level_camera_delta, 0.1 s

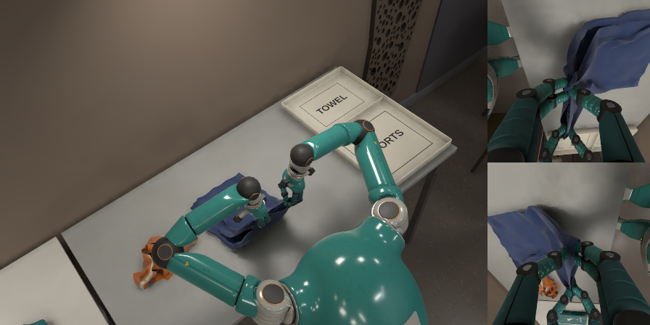R 54 1362 945, -19 98 -2, 58 9 -81, 0, tips 0 -6 144, 12 8 146, -12 8 146. L -43 1364 873, 10 98 17, -57 -8 82, 0, tips 0 8 144, 12 -10 147, -12 -7 146. Base. Camera 2367, -6 77 63, 100 7 0

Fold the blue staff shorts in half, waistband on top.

R485498520499500499500t500514493i500487494m500487494 L486499520499500500500t500485492i500514494m500511495 B500500500
